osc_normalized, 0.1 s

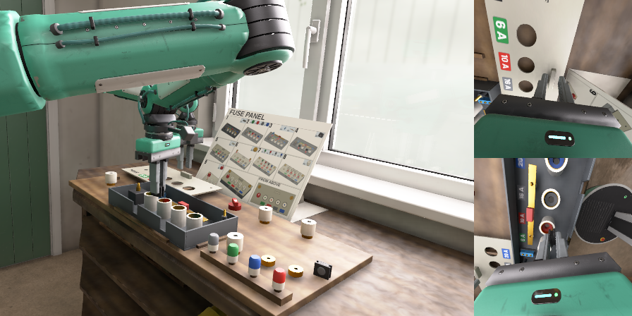R 501 -61 879, 0 -1 -100, -94 -33 0, 12. L 745 164 856, 0 0 -100, 100 0 0, 23. Base. Camera 40 -778 1145, 69 69 -21, 71 -70 8

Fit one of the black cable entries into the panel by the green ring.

[-0.068, 0.031, -0.001, 0.010, 0.008, -0.124, 1.00, 0.000, 0.000, 0.000, 0.000, 0.000, 0.000, 0.59, 0.000, 0.000, 0.000]
